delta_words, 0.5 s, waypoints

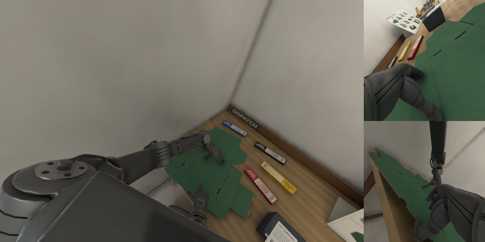R 86 720 120, 12 92 37, 28 -38 88, 31, tips 14 9 91, 13 68 91, 5 36 62, -8 34 56, -18 33 50. L 204 745 308, 2 100 -3, -92 3 39, 81, tips 12 11 103, 18 -89 104, 3 -90 105, -11 -90 102, -24 -88 86. Base. Head 24 49. Camera 758, 0 76 65, 100 0 0

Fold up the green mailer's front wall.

R right 17 up 74 away 22 tipaway 0 close 4t497504499i500500500m500500500r500500500l500500500 L left 1 down 6 near 1 tipleft 1t500500500m500500501 B500500500
